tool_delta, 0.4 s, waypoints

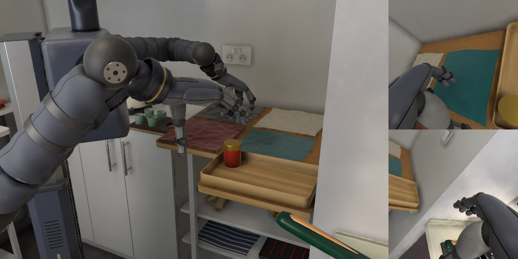R 18 248 598, 30 94 17, 82 -34 45, 96, tips 15 -12 123, 21 106 124, 4 106 125, -13 107 122, -28 104 102. L 127 404 1146, 0 100 0, -97 0 -24, 78, tips 15 0 124, 24 -93 125, 6 -93 125, -10 -40 66, -21 -39 59. Base. Camera 1421, -1 37 93, 100 3 0

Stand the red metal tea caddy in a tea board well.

R500500500 L566535542500500502501t500500500i500500500m500500500r500500500l500500500 B500500500
